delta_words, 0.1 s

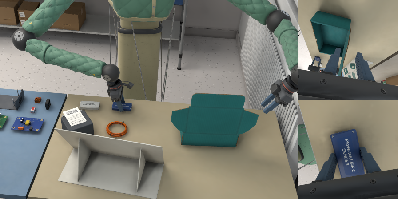R -88 1280 1519, 26 97 -1, -7 1 -100, 51. L 539 1039 1252, -50 87 4, -2 3 -100, 34. Base. Camera 2147, 3 63 78, 100 -4 0

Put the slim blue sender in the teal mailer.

R up 3 away 1 tipaway 0 close 10 L right 0 tipaway 0 B500500500
